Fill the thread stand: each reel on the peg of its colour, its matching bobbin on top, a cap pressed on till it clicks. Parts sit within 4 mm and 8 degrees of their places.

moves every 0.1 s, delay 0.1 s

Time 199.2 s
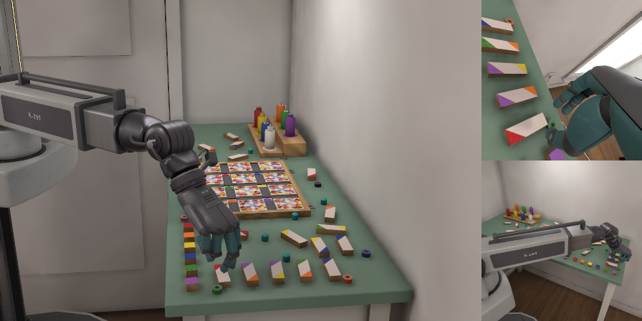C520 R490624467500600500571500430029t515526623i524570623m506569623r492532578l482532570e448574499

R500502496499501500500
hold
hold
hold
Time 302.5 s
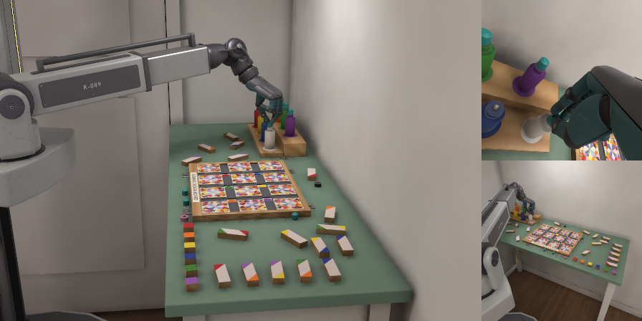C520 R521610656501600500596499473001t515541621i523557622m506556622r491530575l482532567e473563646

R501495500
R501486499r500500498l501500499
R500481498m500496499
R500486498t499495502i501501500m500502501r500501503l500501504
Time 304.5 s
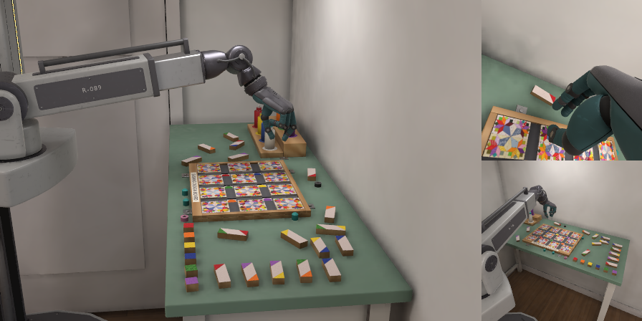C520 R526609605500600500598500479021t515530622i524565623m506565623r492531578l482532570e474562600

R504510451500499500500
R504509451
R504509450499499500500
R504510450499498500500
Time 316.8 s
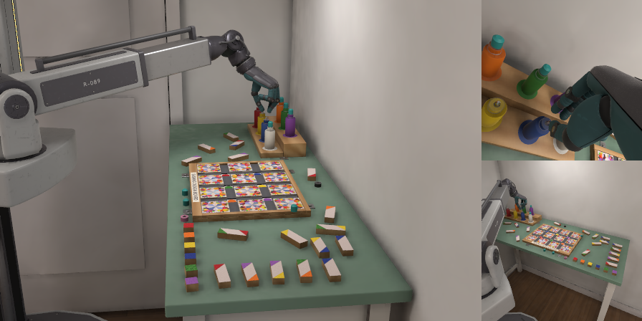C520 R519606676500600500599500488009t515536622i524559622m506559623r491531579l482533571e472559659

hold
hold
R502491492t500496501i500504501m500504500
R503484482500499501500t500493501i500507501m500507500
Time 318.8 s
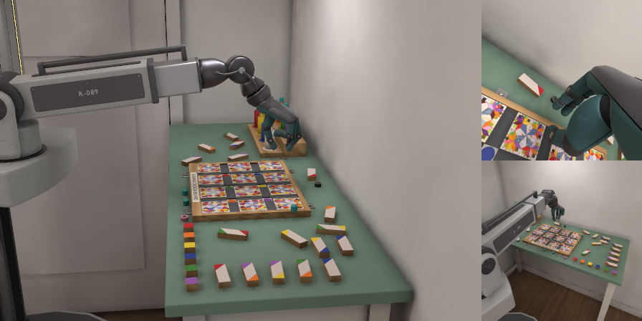C520 R527611592500600501600500499023t515529622i524566623m506566623r491531579l482533571e474563587

R504508449499499500500
R505508448500499500500
R505508447500498500500
R504508449
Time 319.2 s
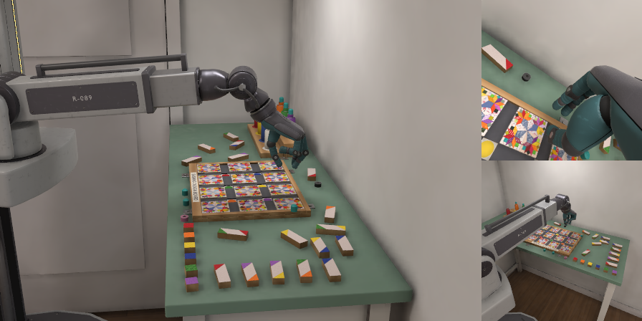C520 R529615566500600501600500502023t515529622i524566623m506566623r491531579l482533571e476567562

R504509450499499500500
R504510453499498500500
R503512463
R502513474
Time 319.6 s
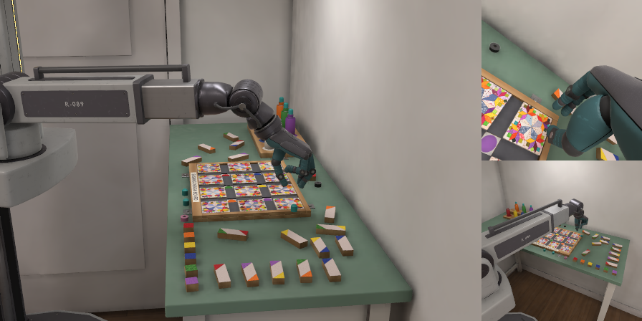C520 R530619546500600500600500504023t515529622i524566623m506566623r491531579l482533571e478571545

R502508487500500500500
hold
R500500499
R500500500
hold
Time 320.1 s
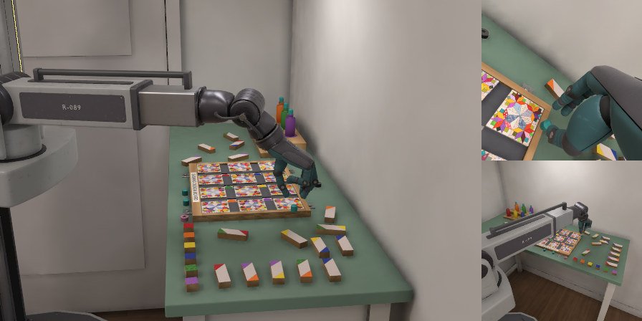C520 R531621543500600500600500504023t515529622i524566623m506566623r491531579l482533571e479572543

hold
hold
R500501501
hold
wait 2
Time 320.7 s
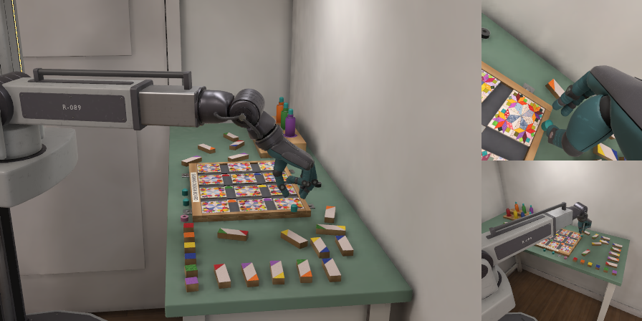C520 R531622543500600500600500504023t515529622i524566623m506566623r491531579l482533571e479573543

R500509498
R500518498
R500518498
R500514499
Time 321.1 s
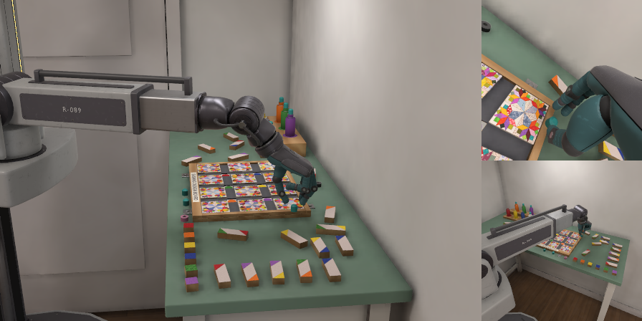C520 R531627543500600500600500504023t515529622i524566623m506566623r491531579l482533571e479576543

R500507500
hold
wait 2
Rt500503500i500493499m500496500
Rt500505500m500494500
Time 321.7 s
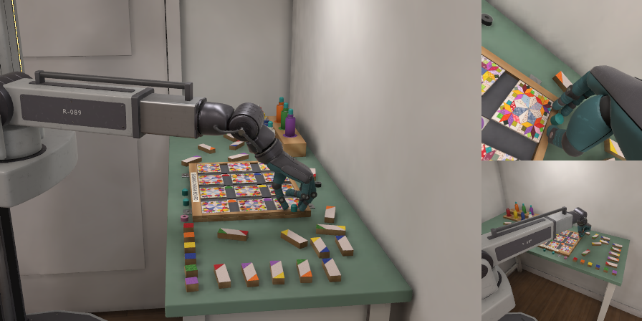C520 R531629543500600500600500504023t515529622i524566623m506566623r491531579l482533571e478579543

hold
Rt500504500m500496499
Rt500501500m500499500
Rt500504499i500497500m500497499r500500498l501500499
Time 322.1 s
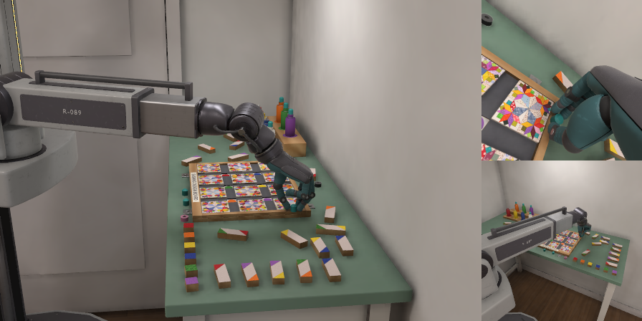C520 R531629543500600500600500504012t515533622i524559622m506560623r491531579l482533571e478579543

Rt500506498i500496499m500496499r500499496l501499496
Rl502499496
Rm500496499r500499496l501499496
Rr500499496l501499496
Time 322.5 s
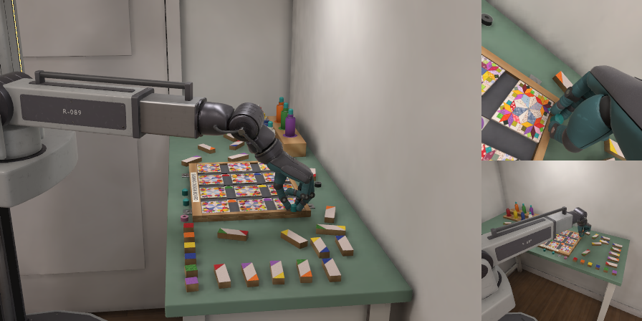C520 R531629543500600500600500504008t515535621i524557622m507559623r491531576l482532567e478579543

Rr500499496l501499496
Rr500499496
Rm499496498r500499496l501500498
R501496499r500499496
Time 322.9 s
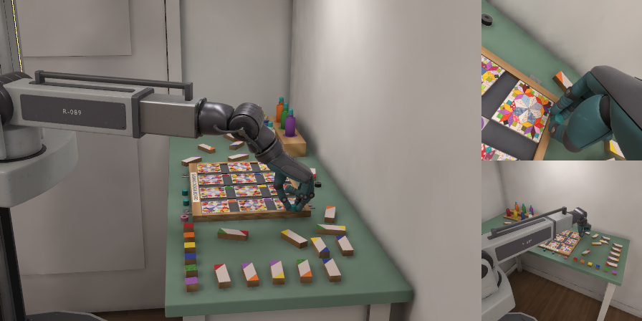C520 R531629543500600500600500504008t515535621i524557622m507559623r492529571l483531562e478579543

R501488499
R500481507t500506498i499498499m500496498r500500497l500500499
R499477521
R497478533
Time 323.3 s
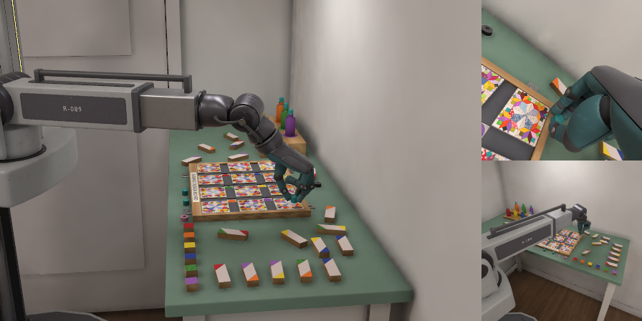C520 R531623545500600500600500504008t515535621i524556621m506559623r492529569l483531561e478575544

R497482542
R497487548i500498500r500500497
R497490549
R496492549
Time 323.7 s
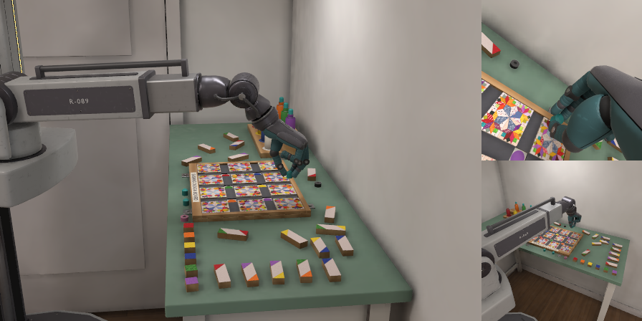C520 R529615568500600500600500504008t516535621i524556622m506559623r492529568l483531560e476567564

R496493549
R497493549
R497493549t500504499i500499500m500496499
R497493549r500501500l501500502
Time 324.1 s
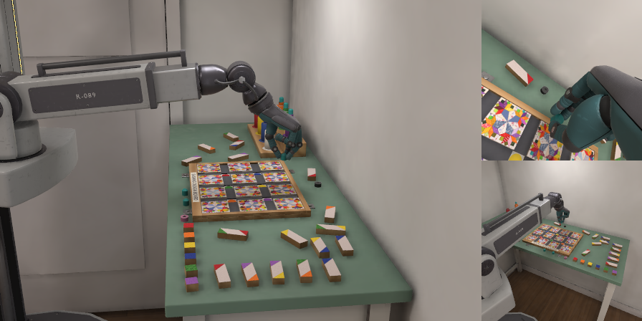C520 R527612590500600500600500504008t515535621i524556622m506559623r492529567l483531560e474565582

R496493549t500503499
R496493549i499500500m500497499r500501501l501501503
R497493549t500502500i500501500r499500502l500501504
R497493548t500501500m500498499r499500503l500501504
